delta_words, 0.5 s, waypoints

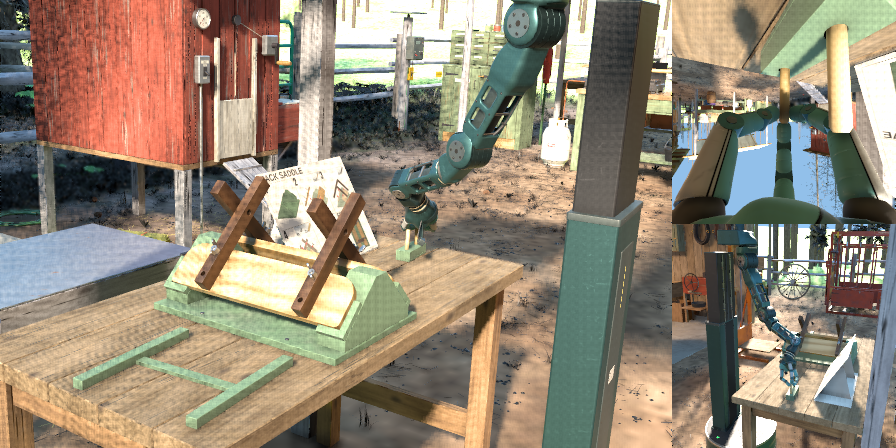R 264 566 2272, 3 53 85, -86 -42 29, 12, tips 0 -15 152, 13 8 152, -11 6 151. Base. Camera 641, 1 25 97, 100 -4 0

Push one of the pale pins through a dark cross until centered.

R right 0 close 12t500504498i495497498m504498499 B500500500
